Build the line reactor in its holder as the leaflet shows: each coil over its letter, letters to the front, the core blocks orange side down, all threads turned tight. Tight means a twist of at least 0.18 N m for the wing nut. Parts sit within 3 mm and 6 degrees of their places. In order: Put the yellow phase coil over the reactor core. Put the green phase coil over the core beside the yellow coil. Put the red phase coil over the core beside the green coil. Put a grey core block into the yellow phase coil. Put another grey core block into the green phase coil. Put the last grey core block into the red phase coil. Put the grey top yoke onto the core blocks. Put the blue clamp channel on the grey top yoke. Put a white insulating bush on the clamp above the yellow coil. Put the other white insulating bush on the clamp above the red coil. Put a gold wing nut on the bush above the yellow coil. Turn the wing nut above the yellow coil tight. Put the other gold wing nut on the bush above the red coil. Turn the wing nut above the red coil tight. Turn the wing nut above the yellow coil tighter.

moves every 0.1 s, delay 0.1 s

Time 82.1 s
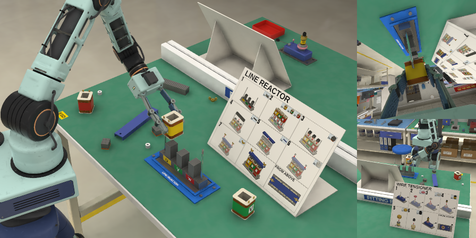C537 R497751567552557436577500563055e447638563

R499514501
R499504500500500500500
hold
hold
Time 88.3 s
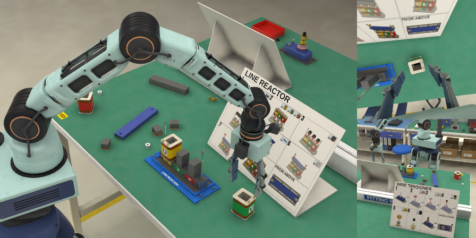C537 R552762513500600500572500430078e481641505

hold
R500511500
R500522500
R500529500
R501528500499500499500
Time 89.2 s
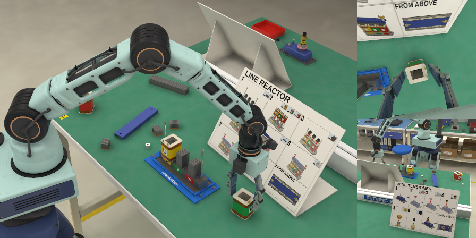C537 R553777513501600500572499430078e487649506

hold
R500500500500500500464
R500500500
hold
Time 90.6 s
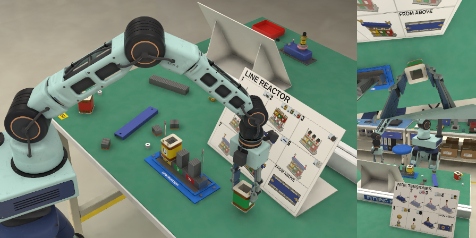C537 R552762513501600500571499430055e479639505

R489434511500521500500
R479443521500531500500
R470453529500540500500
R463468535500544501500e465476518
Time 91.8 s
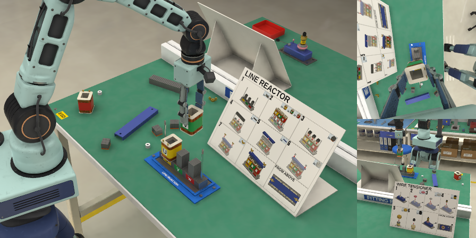C537 R511728551501600500430501429055e442614523

R495545505
R499533500
R500521499
R500509500
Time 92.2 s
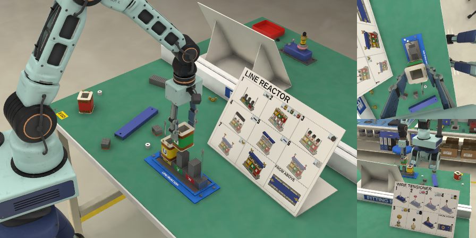C537 R507748555499600500422500437055e449618529

R500502499500500500500
hold
hold
hold
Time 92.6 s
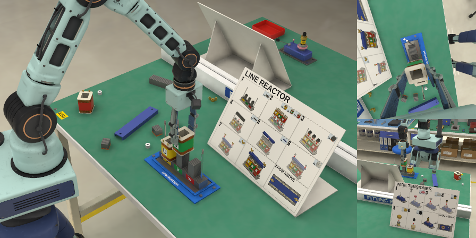C537 R507751555499600500422500437055e450620530

hold
R500498500
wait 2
R500499500
R500502500
R500504500
R499504500
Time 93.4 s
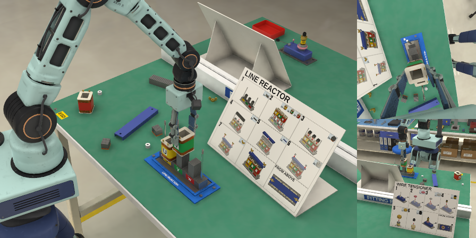C537 R508752555500600500423500437055e451620530

R499503500
R499504500
R500504500
R500504500
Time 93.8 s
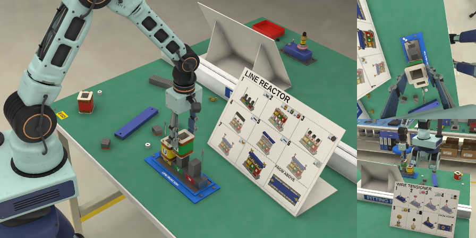C537 R507754555499600500423500437055e452621531

R500503500
R500503500
R500502500
hold
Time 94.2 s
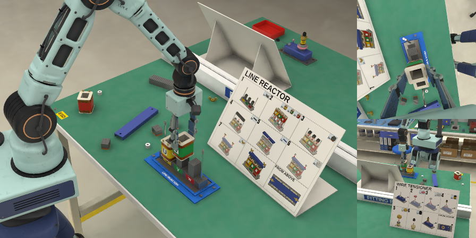C537 R508756555499600500423500437055e453622532

hold
hold
R500503500
R500508499
R500512500
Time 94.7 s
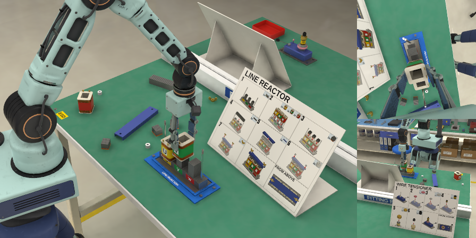C537 R507757555500600500423500437055e454622532

R499513500
R499512500
R499512499
R500509500
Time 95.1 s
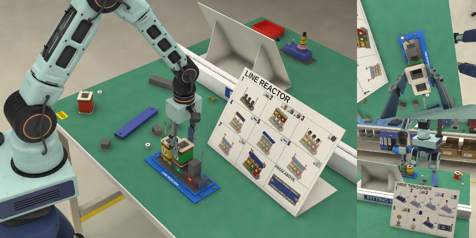C537 R507763555499600500422500437055e457625534

R500506500
R500503500
R500503500500500500512
hold
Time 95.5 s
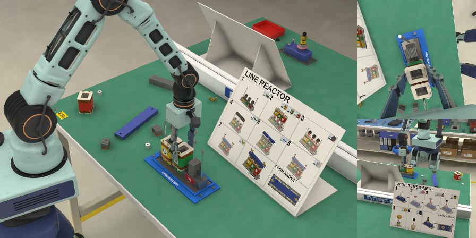C537 R507767555499600500422500437055e459627535

hold
hold
hold
hold
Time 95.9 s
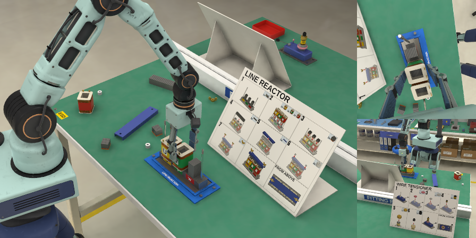C537 R507767555499600500422500437067e460627535

R500486500
R499470500500500500510
R495455504500499500500
R489449510500498500500
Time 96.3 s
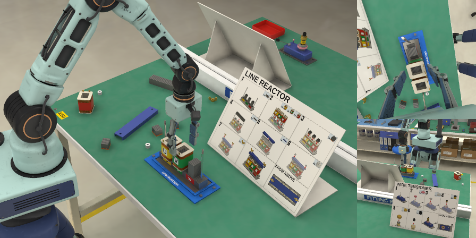C537 R507759555500600500423500437074e456624533

R476459523499495500500
R463476535499492501500
R457493543499489501500
R456504543500488501500
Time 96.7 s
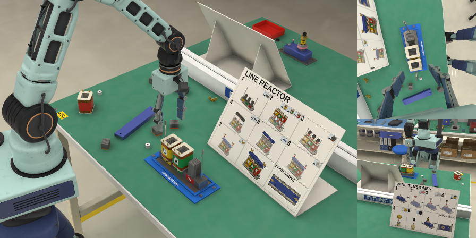C537 R495743567500600500429500430077e442616530

R455508543500488500500
R453509544500487500500
R454508544500486501500
R455508544501486501500
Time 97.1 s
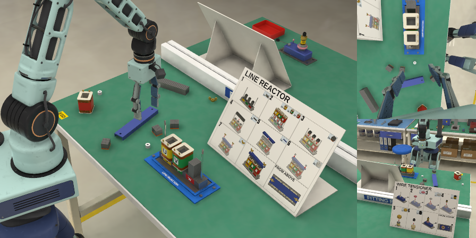C537 R475747586500600499444499417077e436616537

R455508543501486500500
R454508544501486500500e494509521
R454509544501486501500
R456508543501486501500
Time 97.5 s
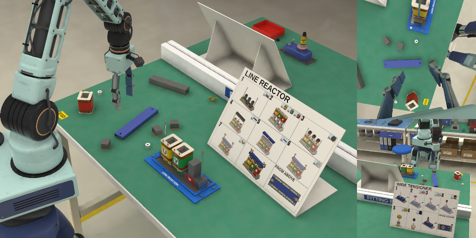C537 R455750606500600499463499407078e432619546

R455508544501487500500
R455508544501488500500
R454508544501489500500
R456508542501490500500
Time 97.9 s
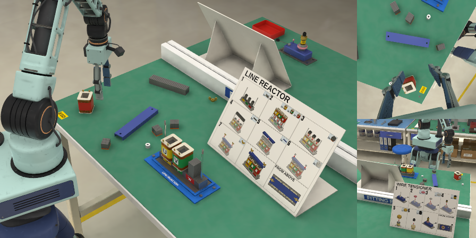C537 R435754625500600499482499402078e427626559

R459509539501492500500
R465511534501494500500
R476514523
R487515513
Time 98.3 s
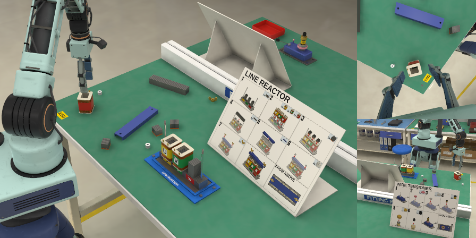C537 R418758641500600499493499400078e420635570

R495510505
hold
hold
hold
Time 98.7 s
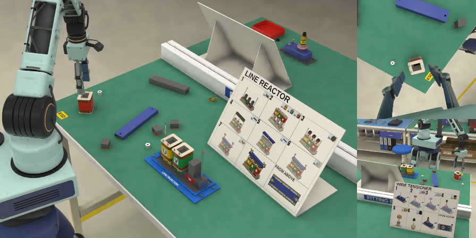C537 R416762643500600500493500400078e419639574

hold
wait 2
R500511501
R500522501
R500528500500500501500
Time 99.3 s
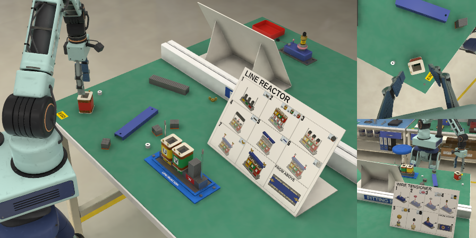C537 R416763643500600500493500400078e419640575

R500528500
R500522500
R499515500
R499507500
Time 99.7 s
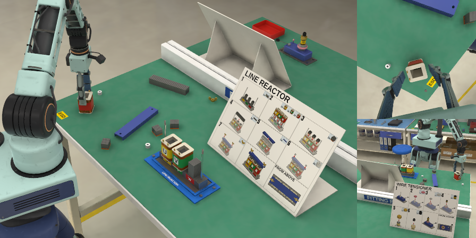C537 R416775644499600500493500400078e420646579

R500502499
hold
R500500500500500500464
hold
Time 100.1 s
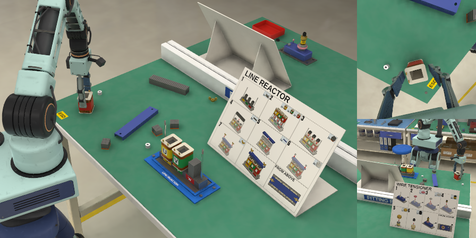C537 R416777644499600500493500400078e419647580

hold
hold
hold
hold
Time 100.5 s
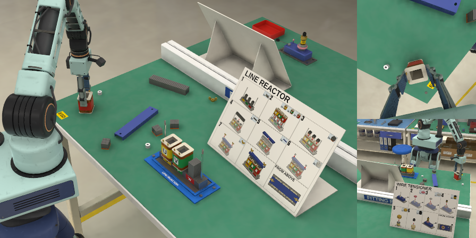C537 R416777644499600500493500400055e419647580

hold
hold
R500487500
R502473498
R512460489500496500500
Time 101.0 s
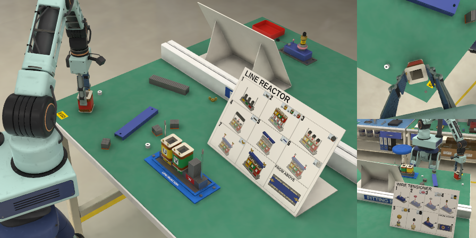C537 R416774644499600500493500400055e419646579

R524456477500490500500
R535462467500483500500
R540470461500479500500
R542476458499476500500e528475462
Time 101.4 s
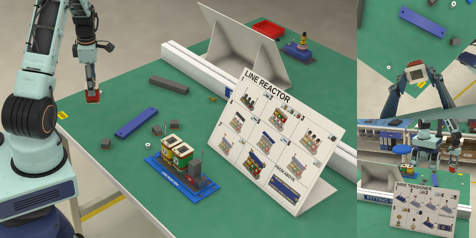C537 R428757632500600501512501401055e425632567

R543476458499473500500e526479462
R543477458499471500500
R542477458499470500500
R543477458499468500500
